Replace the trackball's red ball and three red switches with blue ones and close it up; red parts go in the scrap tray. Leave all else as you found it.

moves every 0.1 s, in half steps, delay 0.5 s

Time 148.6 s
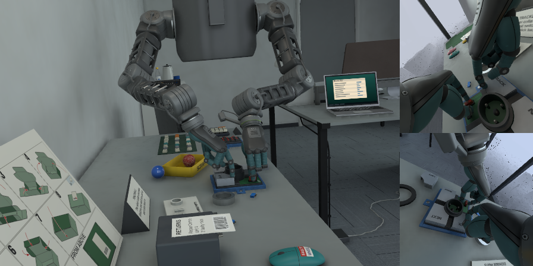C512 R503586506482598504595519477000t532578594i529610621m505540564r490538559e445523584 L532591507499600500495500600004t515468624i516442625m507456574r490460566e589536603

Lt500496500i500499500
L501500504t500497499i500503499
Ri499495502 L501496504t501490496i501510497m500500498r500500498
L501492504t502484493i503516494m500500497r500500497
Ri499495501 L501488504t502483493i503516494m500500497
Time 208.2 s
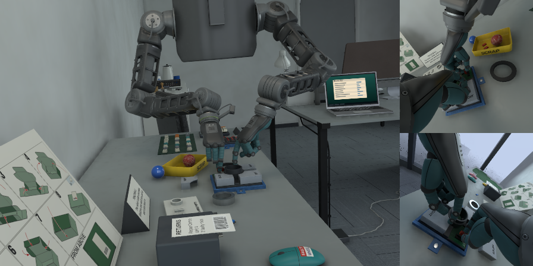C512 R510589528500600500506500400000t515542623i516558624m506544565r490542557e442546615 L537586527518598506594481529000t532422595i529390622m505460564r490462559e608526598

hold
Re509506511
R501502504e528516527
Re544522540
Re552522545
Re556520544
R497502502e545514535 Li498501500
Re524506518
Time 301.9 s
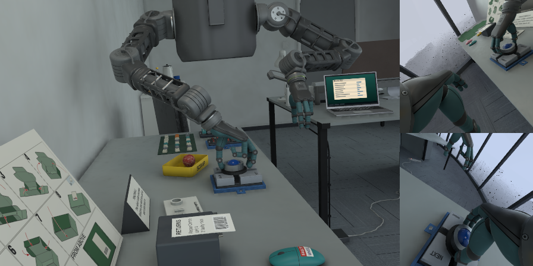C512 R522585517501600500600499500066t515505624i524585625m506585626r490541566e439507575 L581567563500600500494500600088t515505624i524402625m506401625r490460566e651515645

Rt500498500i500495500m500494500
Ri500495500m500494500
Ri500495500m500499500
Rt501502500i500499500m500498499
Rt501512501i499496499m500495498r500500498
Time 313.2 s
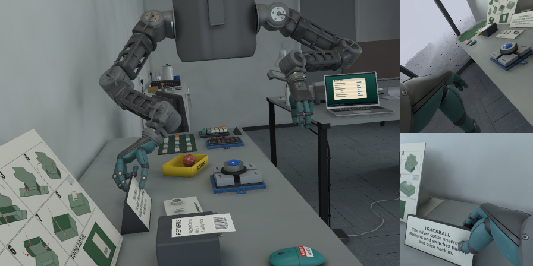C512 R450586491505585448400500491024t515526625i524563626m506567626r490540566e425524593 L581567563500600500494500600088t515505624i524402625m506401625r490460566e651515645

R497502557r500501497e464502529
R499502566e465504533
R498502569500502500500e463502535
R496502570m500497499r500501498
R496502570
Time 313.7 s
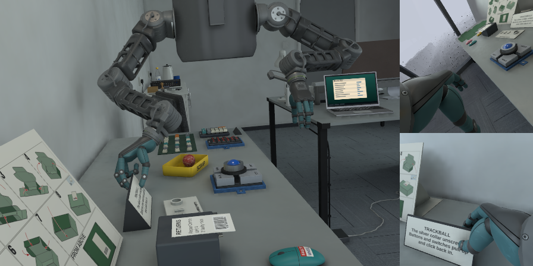C512 R450586495505585448400500491022t516527624i524562626m506565625r490540561e423524595 L581567563500600500494500600088t515505624i524402625m506401625r490460566e651515645

R497502572500502500500
R497502572r500501498
R496502570
R496502565501502502500e475492527
R497502560e478492522
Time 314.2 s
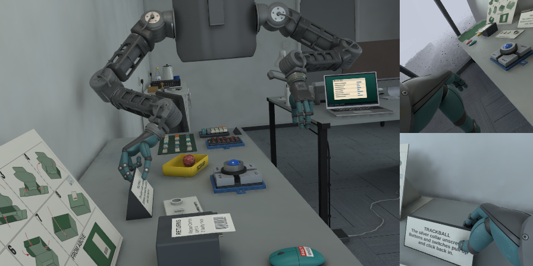C512 R450586512504585448400501493021t516527624i524561626m506564625r490541558e413525603 L581567563500600500494500600088t515505624i524402625m506401625r490460566e651515645

R499502549e483494518
R500502539502502499500
R500502529
R500502522
R499502513
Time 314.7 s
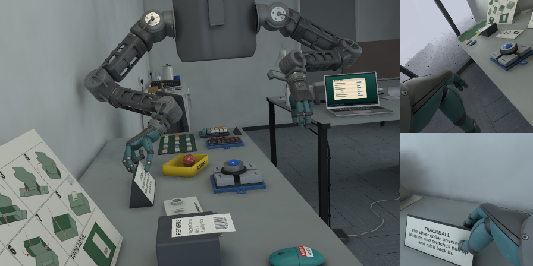C512 R449586530504585447400500494021t516527624i524561626m506564625r490543555e406525612 L581567563500600500494500600088t515505624i524402625m506401625r490460566e651515645

R499502506
hold
R501502502
hold
hold
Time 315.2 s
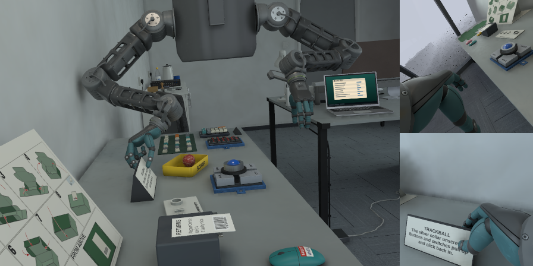C512 R449586539503585448400501495021t516527624i524561626m506564625r490543555e402524617 L581567563500600500494500600088t515505624i524402625m506401625r490460566e651515645

hold
Re503508508
Re511526524
Re518540538
Re524544547
Re528544549
Re533544550
Re539546551
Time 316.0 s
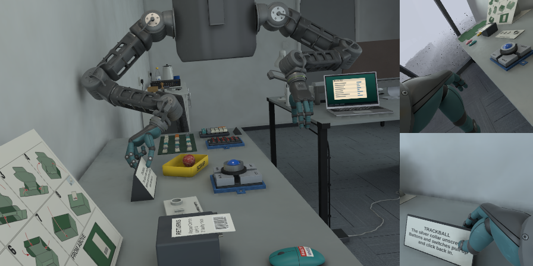C512 R449586540503585448400501495021t516527624i524561626m506564625r490543555e402524617 L581567563500600500494500600088t515505624i524402625m506401625r490460566e651515645

Re545544552
Re549544551
Re546536544
R498502501
hold
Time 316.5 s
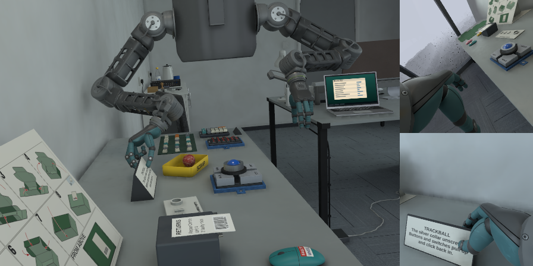C512 R449586540503585448400501495021t516527624i524561626m506564625r490543555e409535629 L581567563500600500494500600088t515505624i524402625m506401625r490460566e651515645

hold
hold
hold
Rt500506499i499495499m500499500
Rt499500500i500499500m500499500
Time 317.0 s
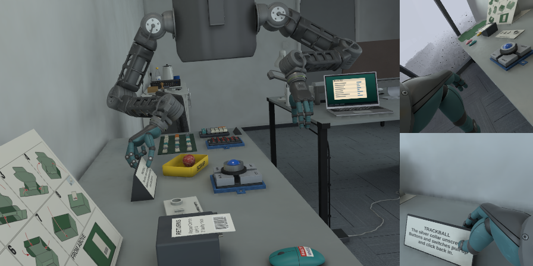C512 R449586540503585448400501495021t516527624i524561626m506564625r490543555e419543639 L581567563500600500494500600088t515505624i524402625m506401625r490460566e651515645

Rt500498500i500502500m500502500
Rt500496500i500504500m500504500
Rt500490500i500515499m500511500r500499503
R502502499t499477499i499526499m500522500r500498506
Rt499480499i500523499m500520500r500498508
Rt500488499
Rr500499505
Rt500501500i500501500
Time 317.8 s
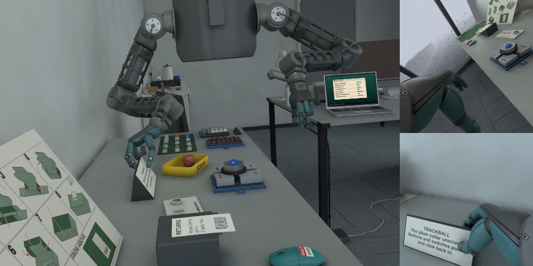C512 R449586540503585448400501495028t516523625i524564626m507567625r490543555e419543639 L581567563500600500494500600088t515505624i524402625m506401625r490460566e651515645

R500490500r500500502
R500474500
R503452501501496502500
R511430498506488501500
R527426494512472504500
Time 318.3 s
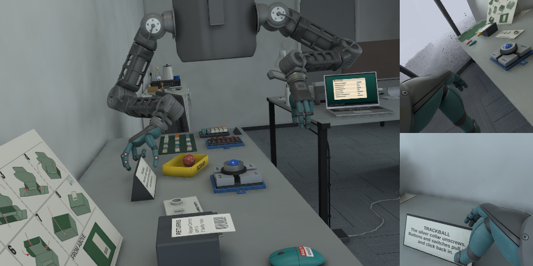C512 R449586540503585448400501495071t515504624i524589625m507589625r490540565e419544639 L581567563500600500494500600088t515505624i524402625m506401625r490460566e651515645

R547440490522452507500e477480462
R564458491528438510500e478476452
R570466489529432512500
R572470488526434514500
R567474489523438516500
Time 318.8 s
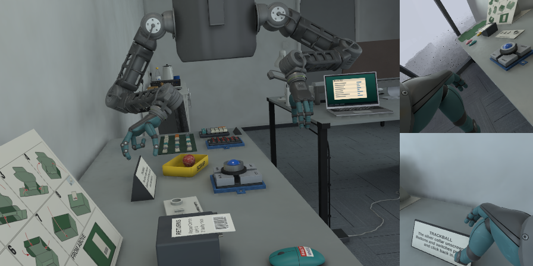C512 R451575540506587450401501489070t515504624i524590625m507589625r490540566e417543638 L581567563500600500494500600088t515505624i524402625m506401625r490460566e651515645

R555478492519448514500
R539484493512462511500
R522490497507478507500
R512496499505490504500
hold
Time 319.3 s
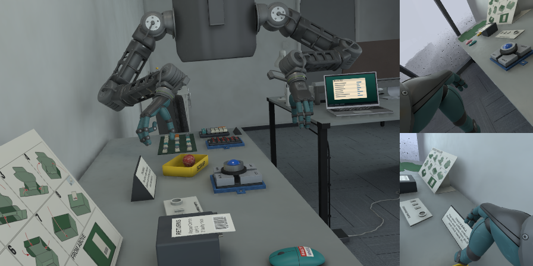C512 R468565538516596479421499439070t515504624i524590625m507589625r490540566e414538626 L581567563500600500494500600088t515505624i524402625m506401625r490460566e651515645

R502500499500498500500
hold
hold
hold
hold
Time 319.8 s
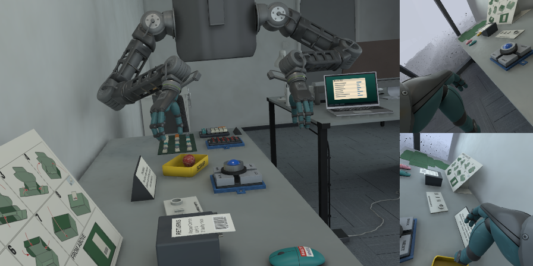C512 R475562538512599491439500421070t515504624i524590625m507589625r490540566e415536618 L581567563500600500494500600088t515505624i524402625m506401625r490460566e651515645

hold
hold
hold
hold
hold
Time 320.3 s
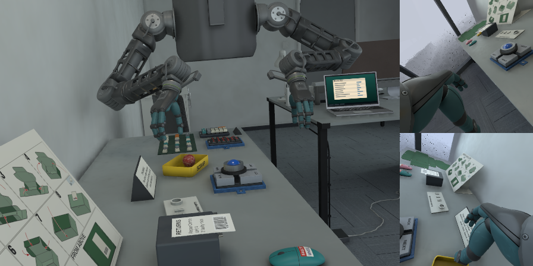C512 R475562538512599491439500421070t515504624i524590625m507589625r490540566e415536618 L581567563500600500494500600088t515505624i524402625m506401625r490460566e651515645

hold
hold
hold
hold
hold
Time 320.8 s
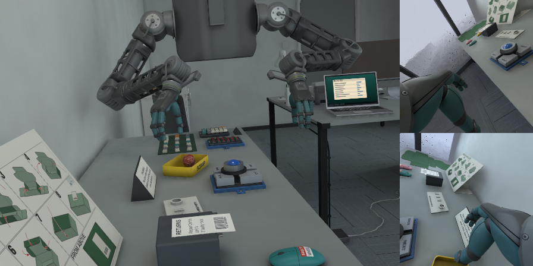C512 R475562538512599491439500421070t515504624i524590625m507589625r490540566e415536618 L581567563500600500494500600088t515505624i524402625m506401625r490460566e651515645

done
